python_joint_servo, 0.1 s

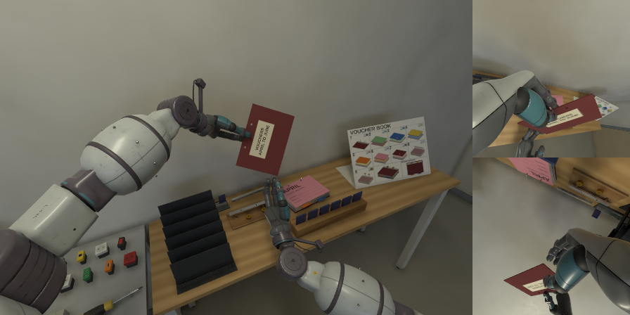R joints 20 30 -27 113 -76 -49 -81, 677 -286 309, 51 -23 83, 83 -12 -54, 35, tips 21 30 153, 33 85 155, 9 85 155. L joints 102 15 -77 73 100 -55 83, 790 -246 466, -38 -82 -43, -83 10 55, 0, tips 21 -47 153, 34 -62 154, 9 -67 153. Torso joints 534. Base. Camera 187 51 822, 77 -32 -55, -45 -89 -10
right.servo_j([0.349, 0.524, -0.474, 1.977, -1.323, -0.861, -1.413])
right.gripper.move(0.035)
right.move_thumb(0.021, 0.030, 0.153)
right.move_index(0.033, 0.085, 0.155)
right.move_middle(0.009, 0.085, 0.155)
left.servo_j([1.778, 0.266, -1.351, 1.274, 1.746, -0.966, 1.441])
left.gripper.move(0.000)
left.move_thumb(0.021, -0.047, 0.153)
left.move_index(0.034, -0.062, 0.154)
left.move_middle(0.009, -0.067, 0.153)
torso.move(0.534)
base.move(0.000, 0.000, 0.000)

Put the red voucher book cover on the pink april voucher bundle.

right.servo_j([0.383, 0.510, -0.493, 1.907, -1.439, -0.891, -1.347])
right.gripper.move(0.030)
right.move_thumb(0.021, 0.034, 0.153)
right.move_index(0.033, 0.081, 0.155)
right.move_middle(0.009, 0.081, 0.155)
left.servo_j([1.781, 0.265, -1.349, 1.272, 1.748, -0.968, 1.441])
left.move_thumb(0.029, -0.076, 0.140)
left.move_index(0.029, -0.046, 0.147)
left.move_middle(0.008, -0.056, 0.148)
torso.move(0.533)
